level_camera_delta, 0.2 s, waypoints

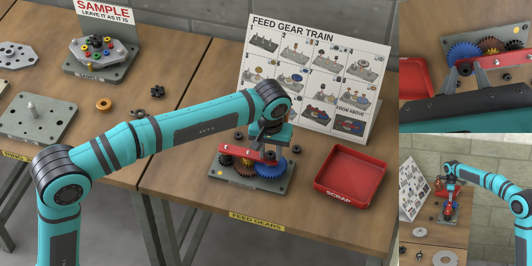R 78 1466 1131, 0 100 0, -96 0 30, 35. Camera 1565, -6 77 64, 100 8 0

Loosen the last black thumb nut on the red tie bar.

R500500500500569500500
